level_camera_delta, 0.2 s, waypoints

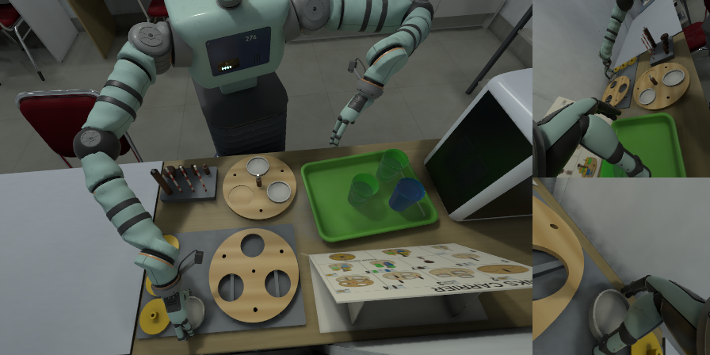R -227 730 55, 0 100 0, 18 0 -98, 81, tips 13 -9 103, 18 88 105, 4 89 105. L 193 553 489, 0 100 0, 65 0 76, 81, tips 13 10 103, 18 -89 104, 3 -89 105. Base. Camera 756, -4 85 53, 100 4 0

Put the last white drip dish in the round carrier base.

R500503500500500500491t500509501i500496501m500495500 L500500500t500500500i500500500 B500500500
